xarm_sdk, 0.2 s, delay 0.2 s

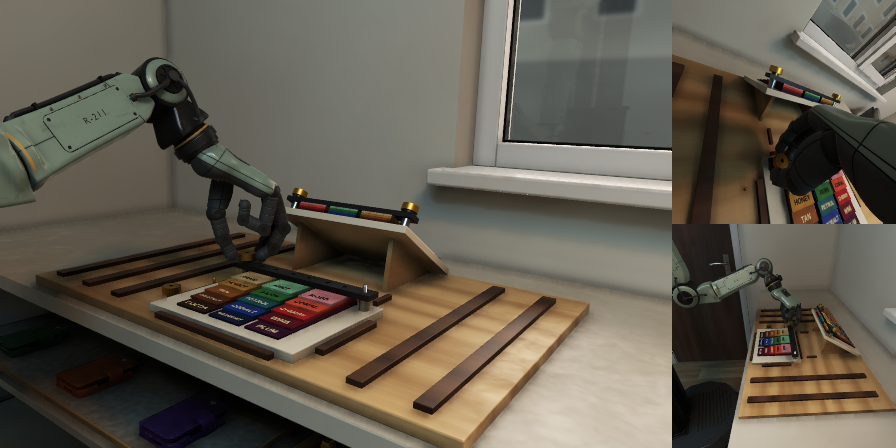R 565 -149 72, 0 0 -100, 57 -82 0, 25, tips 20 34 148, 31 78 150, 8 78 149, -14 51 68. Camera -167 -533 277, 93 31 -20, 32 -95 3
arm.set_servo_cartesian([564.6, -148.7, 72.4, 180.0, 0.1, 35.0])
arm.set_gripper_position(183)
arm.move_thumb(20.3, 34.2, 148.3)
arm.move_index(30.7, 78.2, 149.7)
arm.move_middle(8.0, 78.2, 149.3)
arm.move_ring(-14.2, 51.3, 68.3)

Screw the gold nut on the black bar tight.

arm.set_servo_cartesian([564.7, -149.4, 72.4, 179.5, -0.1, 65.2])
arm.set_gripper_position(201)
arm.move_thumb(19.3, 33.3, 148.4)
arm.move_index(30.6, 79.2, 149.7)
arm.move_middle(8.0, 78.4, 149.2)
arm.move_ring(-13.6, 48.7, 78.3)
